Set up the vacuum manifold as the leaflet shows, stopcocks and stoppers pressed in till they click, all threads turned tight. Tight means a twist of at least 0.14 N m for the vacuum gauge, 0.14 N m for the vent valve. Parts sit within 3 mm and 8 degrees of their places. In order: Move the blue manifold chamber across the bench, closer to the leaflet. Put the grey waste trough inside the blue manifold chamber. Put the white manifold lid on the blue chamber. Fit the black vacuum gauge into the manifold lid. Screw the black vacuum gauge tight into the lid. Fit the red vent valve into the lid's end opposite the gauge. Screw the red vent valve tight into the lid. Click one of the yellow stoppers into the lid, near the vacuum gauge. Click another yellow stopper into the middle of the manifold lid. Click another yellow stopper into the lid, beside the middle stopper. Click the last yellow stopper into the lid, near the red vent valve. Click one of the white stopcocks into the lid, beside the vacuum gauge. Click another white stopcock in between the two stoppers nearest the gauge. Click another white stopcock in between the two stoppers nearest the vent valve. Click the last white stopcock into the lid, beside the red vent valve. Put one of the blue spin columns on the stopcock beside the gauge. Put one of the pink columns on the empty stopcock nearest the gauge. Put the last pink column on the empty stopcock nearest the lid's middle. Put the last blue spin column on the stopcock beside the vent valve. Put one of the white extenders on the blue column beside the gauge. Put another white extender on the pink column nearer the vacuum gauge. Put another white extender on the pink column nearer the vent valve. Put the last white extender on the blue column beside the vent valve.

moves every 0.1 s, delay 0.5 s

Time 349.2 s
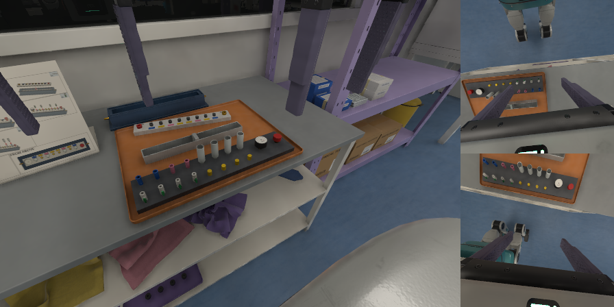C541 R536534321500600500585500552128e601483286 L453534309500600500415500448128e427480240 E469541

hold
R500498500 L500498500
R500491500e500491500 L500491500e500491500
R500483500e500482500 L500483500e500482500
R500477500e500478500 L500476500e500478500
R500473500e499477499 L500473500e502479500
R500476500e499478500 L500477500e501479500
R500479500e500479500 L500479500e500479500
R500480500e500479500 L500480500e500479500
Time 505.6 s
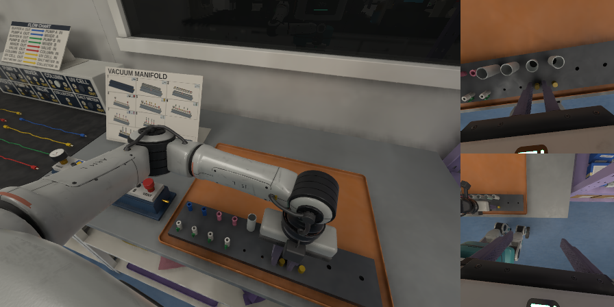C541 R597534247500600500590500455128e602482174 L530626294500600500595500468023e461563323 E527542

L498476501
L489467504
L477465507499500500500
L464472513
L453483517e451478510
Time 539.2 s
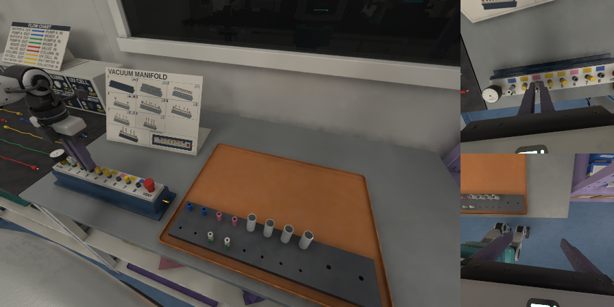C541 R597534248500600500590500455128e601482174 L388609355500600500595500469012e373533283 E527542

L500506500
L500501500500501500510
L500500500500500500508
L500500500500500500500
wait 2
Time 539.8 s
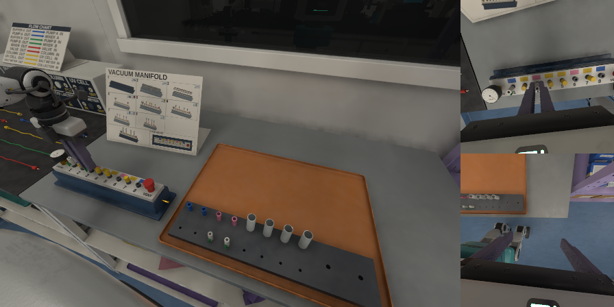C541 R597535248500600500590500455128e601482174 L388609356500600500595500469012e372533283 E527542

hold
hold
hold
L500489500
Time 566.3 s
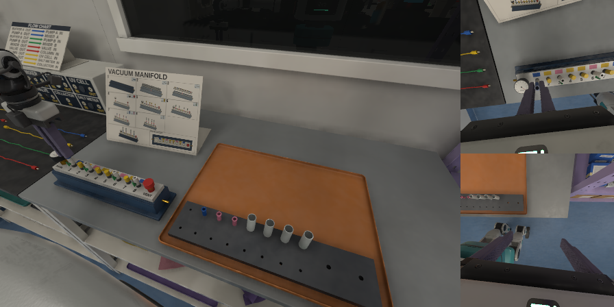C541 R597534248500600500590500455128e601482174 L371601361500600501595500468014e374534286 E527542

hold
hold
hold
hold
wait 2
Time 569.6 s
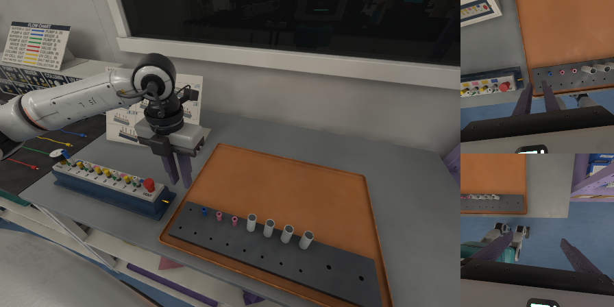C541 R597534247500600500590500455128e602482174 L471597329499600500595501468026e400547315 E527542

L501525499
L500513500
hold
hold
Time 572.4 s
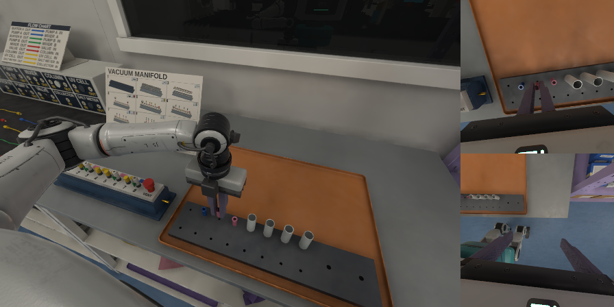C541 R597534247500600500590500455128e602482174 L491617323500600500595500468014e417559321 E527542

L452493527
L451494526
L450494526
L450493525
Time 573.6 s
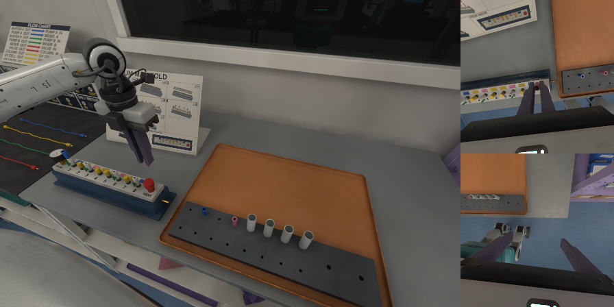C541 R597534247500600500590500455128e602482174 L437594348500600500595500468014e384541300 E527542

L447500507
L452506506
L466512504e496500493
L482515503
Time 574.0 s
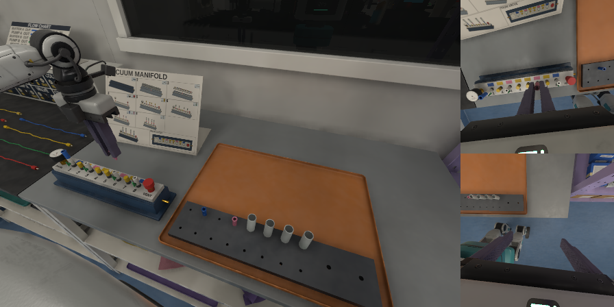C541 R597534247500600500590500455128e602482174 L413591352501600499595499468014e376535289 E527542

L493511502
L498506500
hold
hold
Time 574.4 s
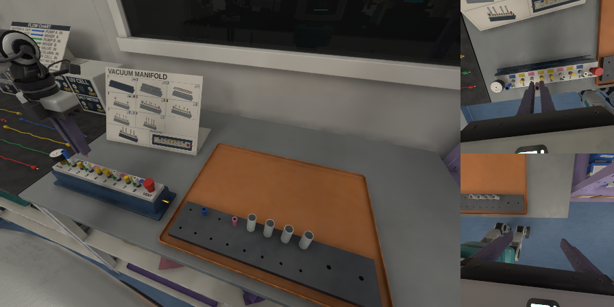C541 R597534247500600500590500455128e602482174 L391592354501600499595499469014e373532282 E527542

hold
L501503500
L500506501
L500508501
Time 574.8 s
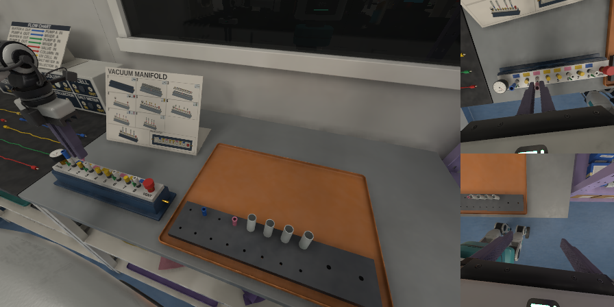C541 R597534247500600500590500455128e602482174 L388597355500600500595499468014e372532282 E527542

L500508500
hold
hold
L500500500
hold
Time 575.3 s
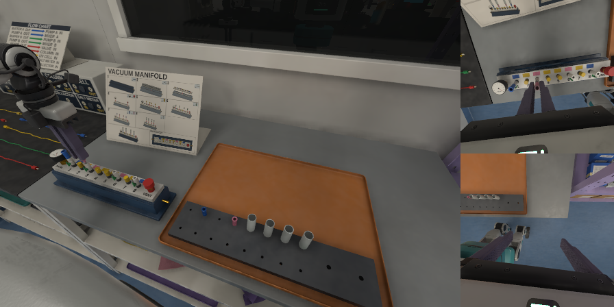C541 R597534247500600500590500455128e602482174 L388598355500600500595500469014e373533282 E527542

hold
L500502500
L500504500
L500506500
L500505500
L500503500
hold
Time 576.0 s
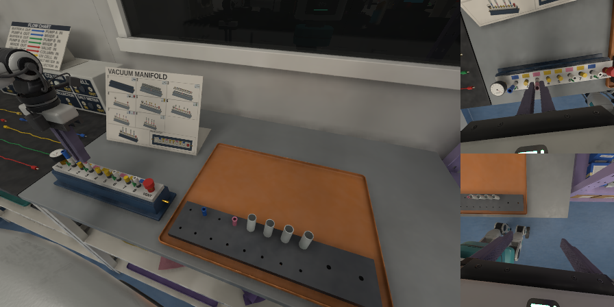C541 R597534247500600500590500455128e602482174 L388600355500600500595499468014e372532282 E527542

hold
L500502500
L500500500500500500510
L500500500500500500508
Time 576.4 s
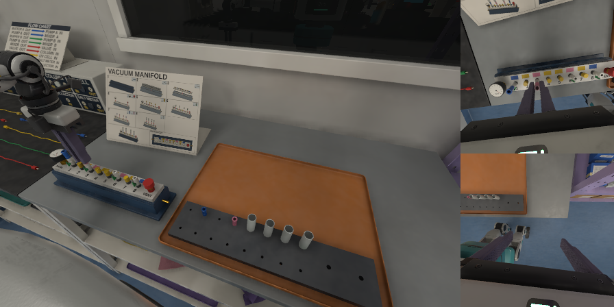C541 R597534247500600500590500455128e602482174 L388601355500600500595500469014e372533282 E527542

hold
hold
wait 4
L500489500
L502477500
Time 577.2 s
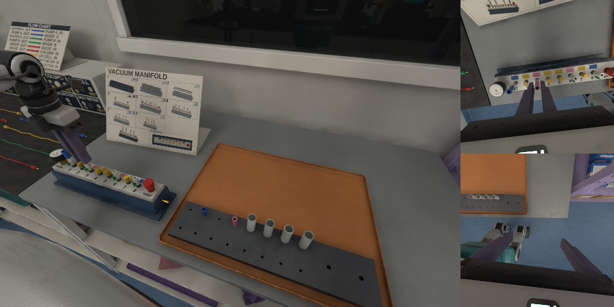C541 R597534247500600500590500455128e602482174 L389601355500600500595500469022e372532282 E527542

L510469498
L522469497500500501504
L536482495
L548497493
L552507492
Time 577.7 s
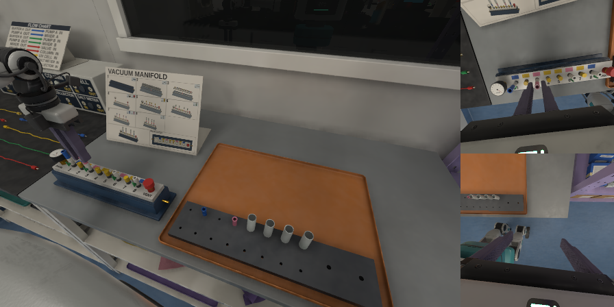C541 R597534247500600500590500455128e602482174 L389598355500600500595500469022e373532281 E527542

L552510492
L552511492
L552511492
L552512491
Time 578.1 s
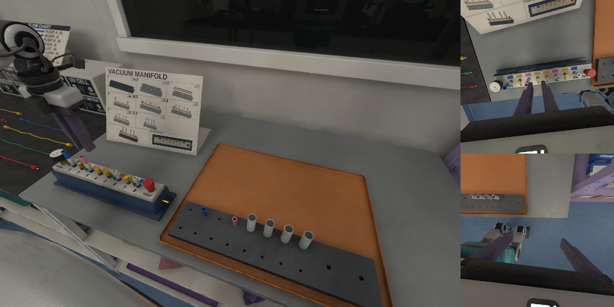C541 R597534247500600500590500455128e602482174 L400588353499600501595501469023e373533284 E527542

L552512491
L552511489
L551511486500501499500e520508523
L549511482e522507522
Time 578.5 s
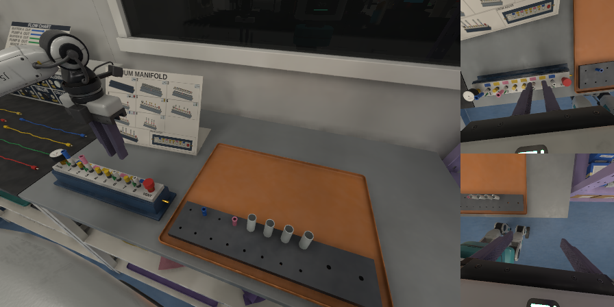C541 R597534247500600500590500455128e602482174 L423592350499600500595501469026e377536291 E527542

L548510480e523510521
L547511478e527515521
L547512476e530514521
L547511475
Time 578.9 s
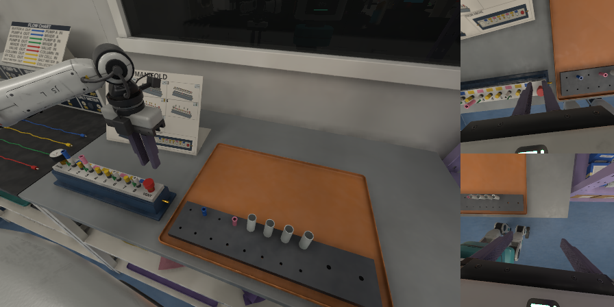C541 R597534247500600500590500455128e602482174 L446597346499600500595501469026e385542302 E527542

L547511476
L546511476
L545513476
L543516478
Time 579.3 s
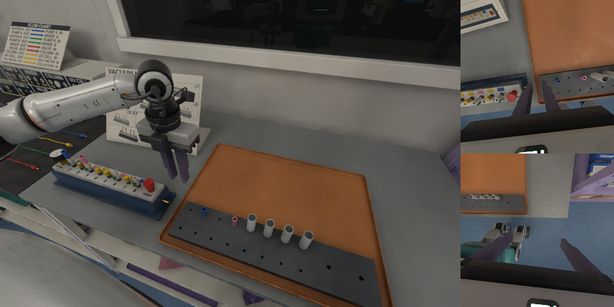C541 R597534247500600500590500455128e602482174 L467602337499600500595501468026e396547312 E527542

L538518480
L526519486
L514517492
L505510497
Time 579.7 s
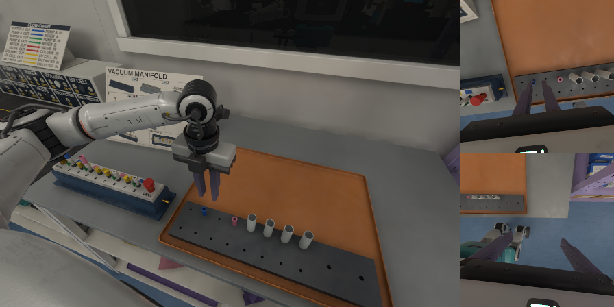C541 R597534247500600500590500455128e602482174 L487607327499600500595501468026e412553320 E527542

L501504499
hold
hold
L500508501
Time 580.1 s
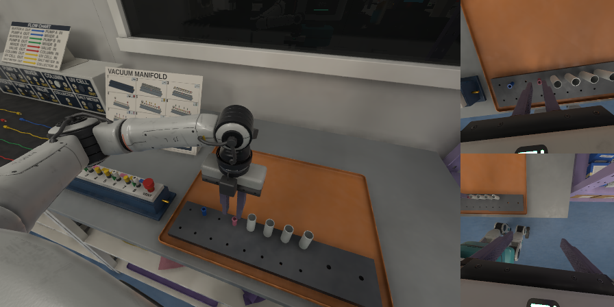C541 R597534247500600500590500455128e601482174 L501615319499600500595501468026e427559324 E527542

L500516501
L500518500
L500515500
L500509500
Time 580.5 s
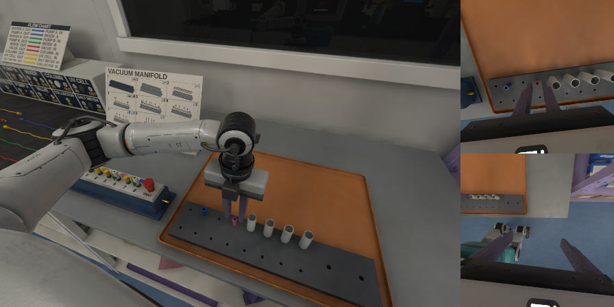C541 R597534247500600500590500455128e602482174 L502617319500600500595500468026e428560324 E527542

hold
hold
L500500499500500500474
hold
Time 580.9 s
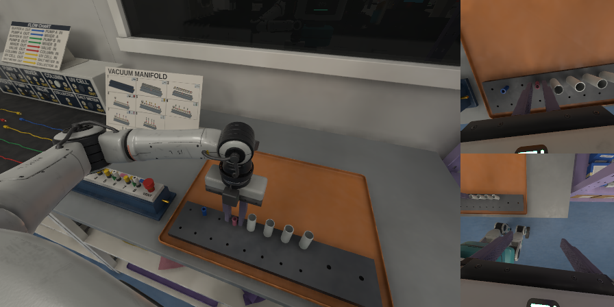C541 R597534247500600500590500455128e602482174 L502623319500600500595500468026e428562323 E527542

hold
hold
hold
hold
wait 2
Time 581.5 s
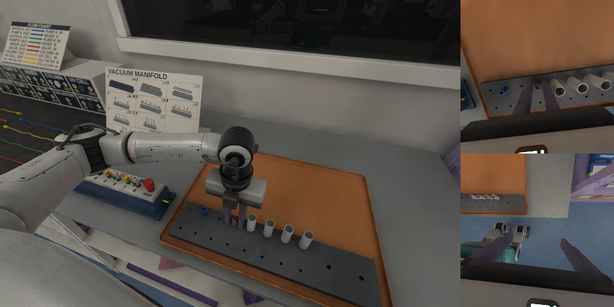C541 R597534247500600500590500455128e602482174 L502624319500600500595500468026e428563323 E527542

L500489500
L499477501
L494466504500500500500
L486461507
L473466513
L461476519
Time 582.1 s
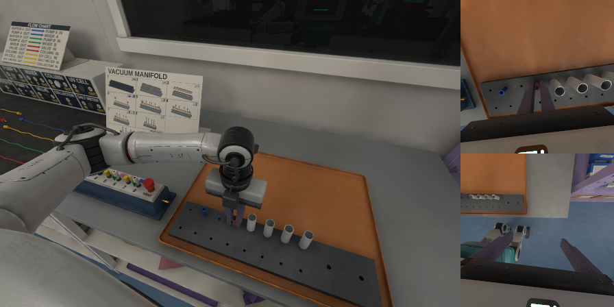C541 R597534247500600500590500455128e602482174 L502624319500600500595500468014e428563323 E527542

L455484522
L453487523
L453489523
L453490523
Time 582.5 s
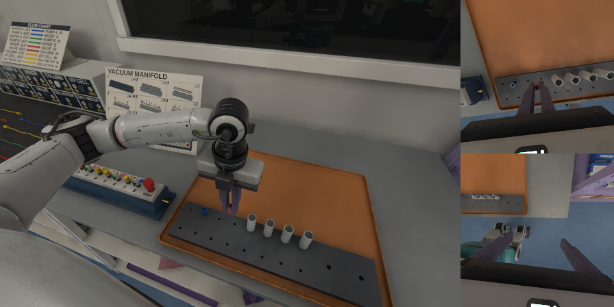C541 R597534247500600500590500455128e602482174 L498609321500600500595500468014e425558324 E527542

L453490523
L453490523
L453490522
L453489522
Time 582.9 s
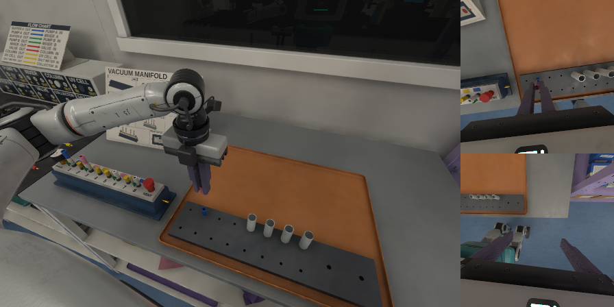C541 R597534247500600500590500455128e602482174 L478602330500600500595500468014e408551319 E527542

L452489519
L450490516
L449490509
L449491502
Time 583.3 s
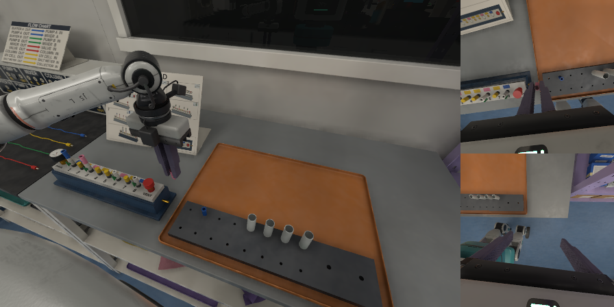C541 R597534247500600500590500455128e602482174 L457597340500600500595500468014e393545309 E527542

L451496498
L456503497
L470511497
L486516498
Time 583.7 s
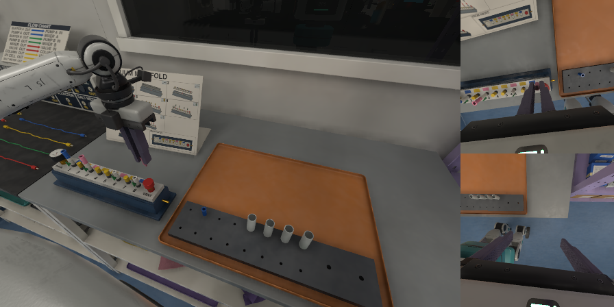C541 R597534247500600500590500455128e602482174 L436593347500600500595499468014e383540299 E527542

L496511500
L499504500
L500500500500499500500
L500500500
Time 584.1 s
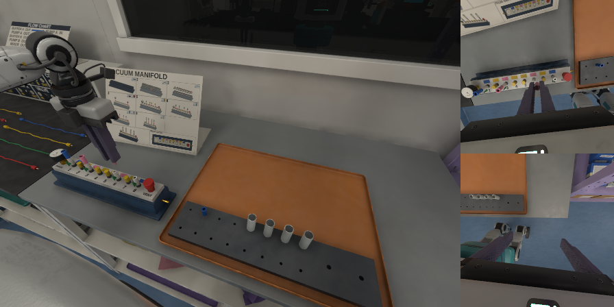C541 R597534247500600500590500455128e602482174 L416592347500600500595500468014e375534286 E527542

hold
L500501500
L500503500
L500506500
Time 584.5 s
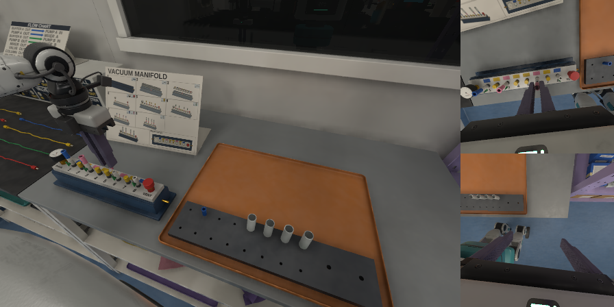C541 R597534247500600500590500455128e602482174 L414596346500600500595500468014e373533283 E527542

L500508500
L500508500
hold
hold
hold
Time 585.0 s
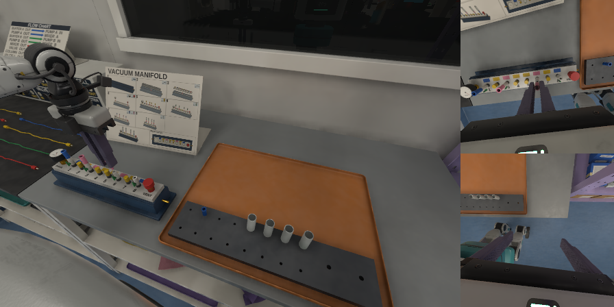C541 R597534247500600500590500455128e602482174 L414597346500600500595500469014e373533284 E527542

L500502500
L500505500
L500506500
L500505500
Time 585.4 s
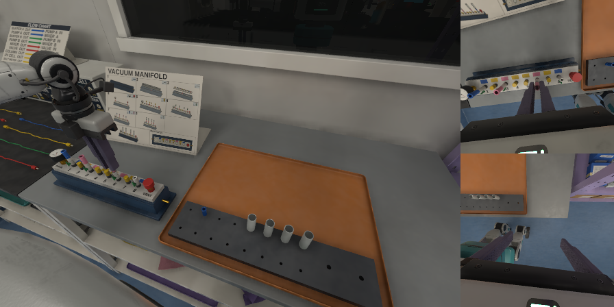C541 R597534247500600500590500455128e602482174 L414600346500600500595500469014e373533283 E527542

L500503500
hold
hold
L500502500
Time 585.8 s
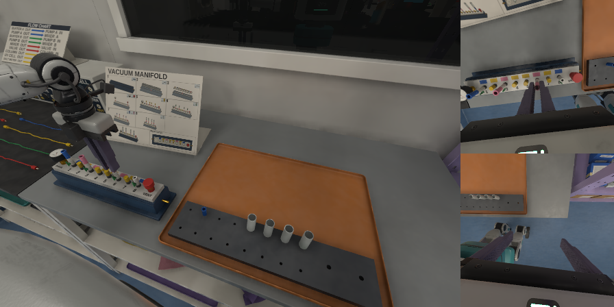C541 R597534247500600500590500455128e602482174 L414601346500600500595500469014e373533283 E527542

L500500500500500500510
L500500500500500500508
hold
hold
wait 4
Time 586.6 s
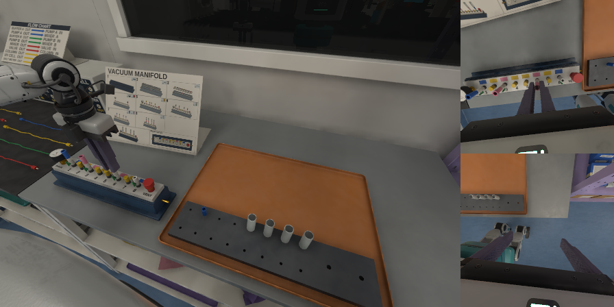C541 R597534247500600500590500455128e602482174 L414601346500600500595500469014e373532283 E527542

hold
hold
hold
L500489500
L502477500
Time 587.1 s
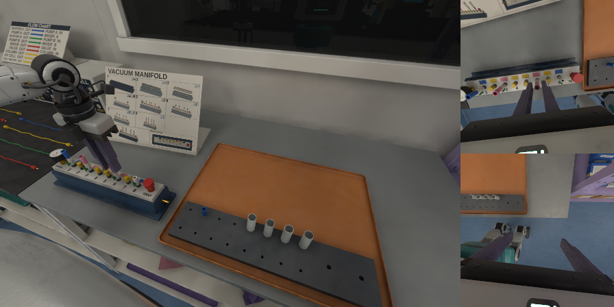C541 R597534247500600500590500455128e602482174 L414601346500600500595500469024e373532283 E527542

L512470496
L524471492500500500504
L537484488
L547500485
L552509484499501500500
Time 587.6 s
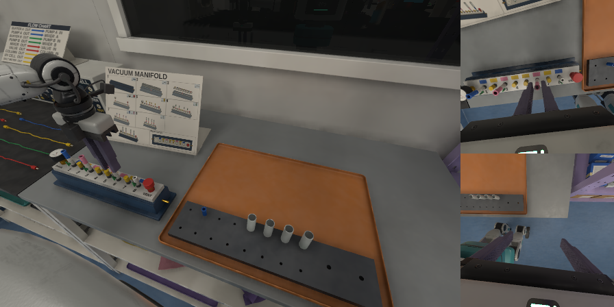C541 R597534247500600500590500455128e602482174 L414599346500600500595500469022e373532283 E527542

L552512484e518513529
L551513484e521510529
L551513484e526512530
L551514484
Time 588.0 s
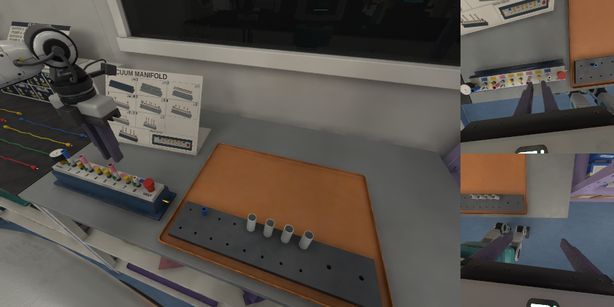C541 R597534247500600500590500455128e602482174 L424588343500600501595500469023e375534287 E527542

L551515484
L550517484
L547520485
L537529489
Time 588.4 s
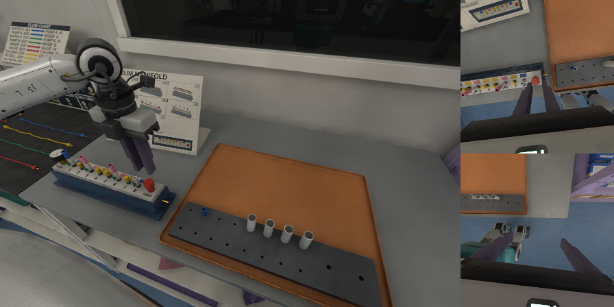C541 R597534247500600500590500455128e602482174 L446593337500600500595501468026e383540299 E527542

L525536493
L512533496
L504524498
L500513500
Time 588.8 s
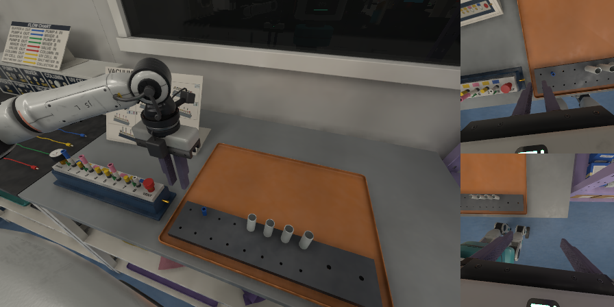C541 R597534247500600500590500455128e602482174 L468600330499600500595501468026e397547313 E527542

hold
hold
hold
L500509500
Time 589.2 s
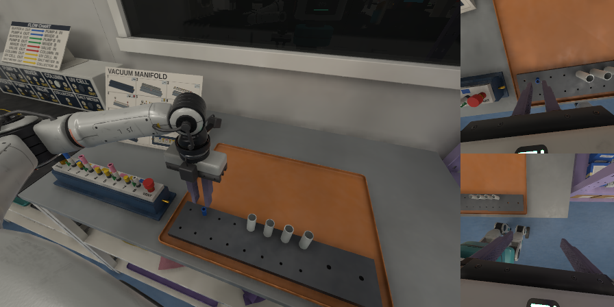C541 R597534247500600500590500455128e602482174 L480613326499600500595501468026e407555317 E527542

L500517499
L500519499
L500515500
L500509500
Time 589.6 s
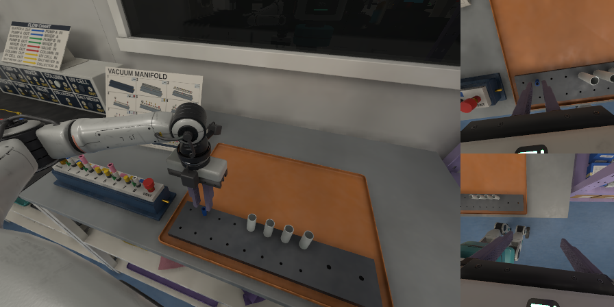C541 R597534247500600500590500455128e602482174 L480617327500600500595500468026e406556317 E527542

L500503500
hold
L500500500500500500474
hold
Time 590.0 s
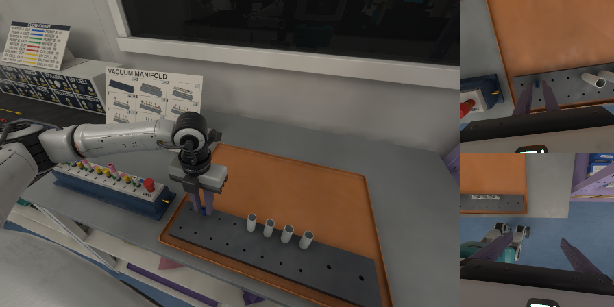C541 R597534247500600500590500455128e602482174 L480622326500600500595500468026e406558316 E527542

hold
hold
hold
hold
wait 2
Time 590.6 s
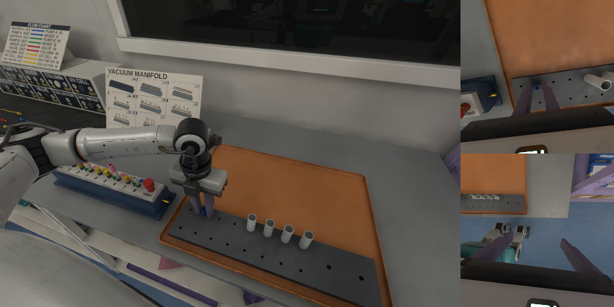C541 R597534247500600500590500455128e602482174 L480625326500600500595500468026e406559316 E527542

L500489500
L499478501
L493468505
L484463510
L474465516
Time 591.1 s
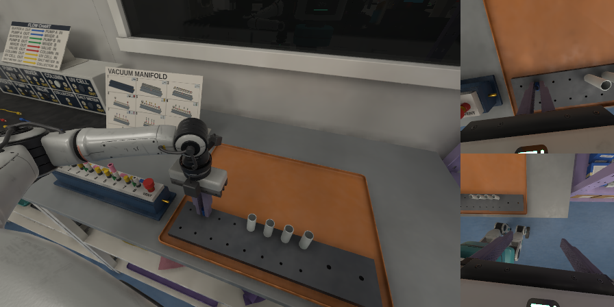C541 R597534247500600500590500455128e602482174 L480625326500600500595500468014e406559316 E527542

L466472520
L461477523
L459479525
L459480524
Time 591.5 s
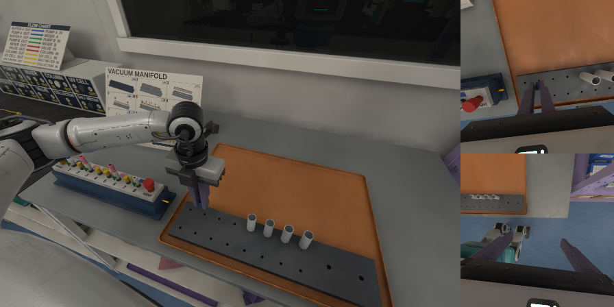C541 R597534247500600500590500455128e602482174 L478614328500600500595500468014e405555316 E527542

L458481521
L456480514
L455481506
L457489496
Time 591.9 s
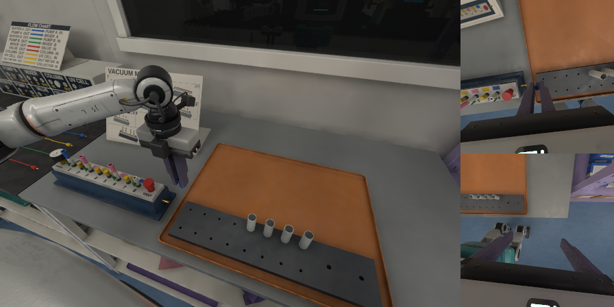C541 R597534247500600500590500455128e602482174 L463602337500600500595499468014e395548311 E527542

L463500489
L477510491
L491516496
L499512500
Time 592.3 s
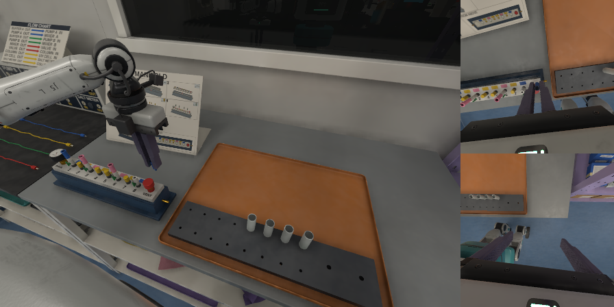C541 R597534247500600500590500455128e602482174 L444593344501600500595499468014e386542302 E527542

hold
L500500500
hold
hold
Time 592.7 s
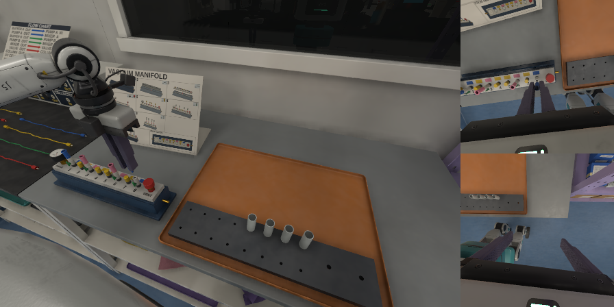C541 R597534247500600500590500455128e602482174 L431594341500600500595500468014e377536291 E527542

L500503500
L500507500
L500509500
L500508500
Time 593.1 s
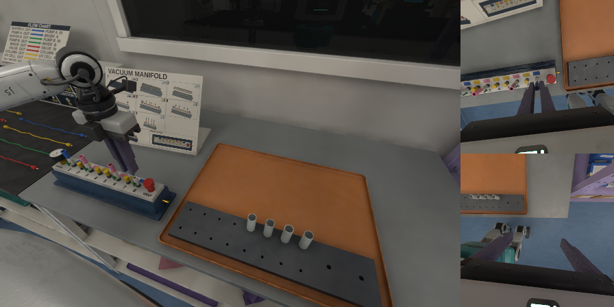C541 R597534247500600500590500455128e602482174 L431596341500600500595500468014e376536290 E527542

hold
hold
L500500500
hold
